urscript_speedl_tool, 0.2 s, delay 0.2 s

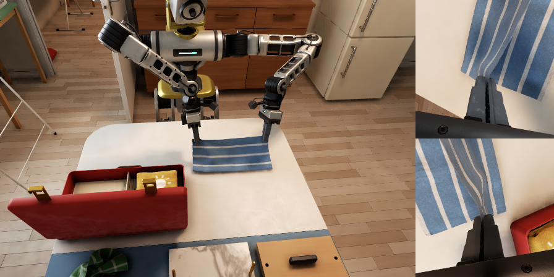R -15 741 774, 17 91 -37, 5 -38 -92, 2. L 253 743 804, -8 91 -40, -15 38 91, 2. Base. Camera 841, 2 68 73, 100 -3 0

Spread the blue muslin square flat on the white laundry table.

speedl(in_tool([-0.007, -0.089, 0.019, -0.27, 0.01, 0.00]), a=5) # right
rq_move(255) # right
speedl(in_tool([-0.007, 0.089, 0.020, 0.28, 0.00, 0.00]), a=5) # left
rq_move(255) # left
set_base([0.000, 0.000, 0.00])
